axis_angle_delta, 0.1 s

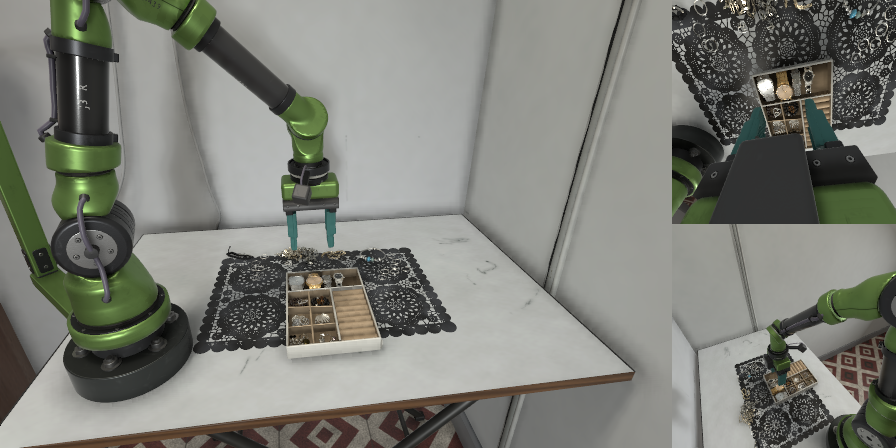R 298 -116 839, 5 4 -100, 70 -71 1, 56. Camera -150 -517 1156, 72 55 -43, 61 -79 -1

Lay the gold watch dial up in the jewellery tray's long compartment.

position: 0.0 0.0 0.2; rotation: 0.34 0.67 0.66 0.1
